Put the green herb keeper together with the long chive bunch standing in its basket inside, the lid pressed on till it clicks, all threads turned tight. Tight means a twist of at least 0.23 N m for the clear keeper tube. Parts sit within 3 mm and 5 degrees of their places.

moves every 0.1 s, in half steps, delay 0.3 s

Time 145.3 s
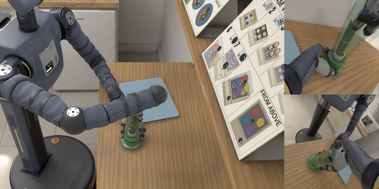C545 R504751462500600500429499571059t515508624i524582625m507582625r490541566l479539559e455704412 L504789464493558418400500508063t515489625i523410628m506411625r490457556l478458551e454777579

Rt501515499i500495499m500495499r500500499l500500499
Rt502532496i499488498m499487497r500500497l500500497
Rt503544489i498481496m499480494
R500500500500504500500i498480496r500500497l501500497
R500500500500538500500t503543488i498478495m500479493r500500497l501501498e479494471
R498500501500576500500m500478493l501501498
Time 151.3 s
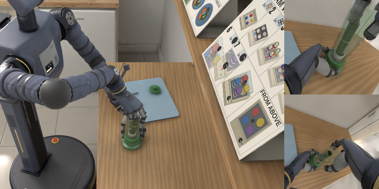C545 R504751462500600500588500452070t515504625i524589625m507589625r490540566l479539559e444671410 L505789464494558418400500508063t516488625i523409628m506411625r490457556l478458551e454777579

R502500499503426500500e471500476
R502500499502434499500
R503498500502438499500e488532476
R502500499502440499500e495566469
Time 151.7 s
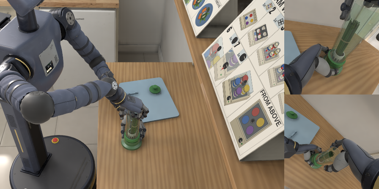C545 R504751462500600499597500526070t515504625i524589625m507589625r490540566l479539559e434673398 L505789464494558418400500508063t516488624i523409628m506411625r490457556l478458551e454777579

R500502497500440500500e502592469
R500502497500432500500e512606479
R500500500500422500500e520602493
R500500500500414500500
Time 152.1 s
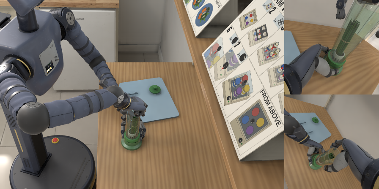C545 R504751462500600500575500566070t515504625i524589625m507589625r490540566l479539559e431680393 L505789464494558418400500508063t516488624i523409628m506411625r490457556l478458551e454777579

R500500500500408500500
R501500502500402500500
R501502502500400500500
R501500502500398500500e567506570 Le500500500
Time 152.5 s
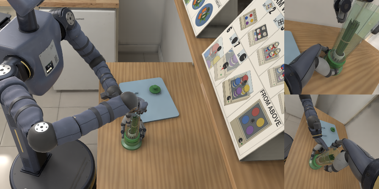C545 R504751461500600500526500597070t515504625i524589625m507589625r490540566l479539559e435699391 L505789464494558419400500508063t516488624i523409628m506411625r490457556l478458551e454777579

R500500500499398498500e567488578
R500500500497414500500 Lt502460489
R500500500497454500500
R500500500497486500500
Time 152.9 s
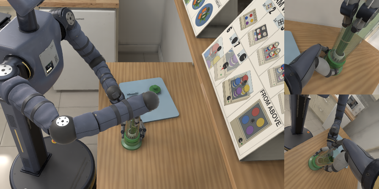C545 R504751462500600501453499588070t515504625i524589625m507589625r490540566l479539559e448705403 L505789464494558418400500508063t516488624i523409628m506411625r490457556l478458551e454777579

hold
hold
Rt500504500i500495500m500495500
hold
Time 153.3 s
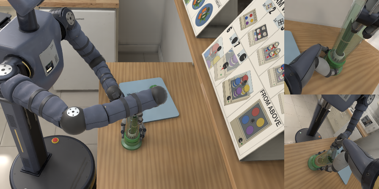C545 R504751462500600501429499571070t515504625i524589625m507589625r490540566l479539559e455704412 L505789464493558418400500508063t515488624i523409628m506411625r490457556l478458551e454777579

Rt500504500i500495500m500495500
Rt500504500i500495500m500495500
Rt500499500i500495500m500495500
Ri500495500m500495500
